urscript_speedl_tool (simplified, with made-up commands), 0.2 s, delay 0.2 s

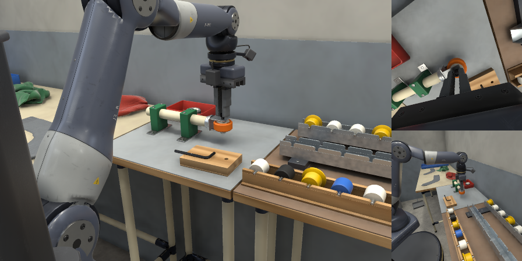R 57 292 865, 0 100 -1, 71 -1 -71, 12. Base. Camera 384, -2 37 93, 100 5 0

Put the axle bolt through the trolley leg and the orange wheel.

speedl(in_tool([0.000, 0.000, 0.000, 0.00, 0.00, 0.00]), a=5)
rq_move(254)
set_base([0.000, 0.000, 0.00])
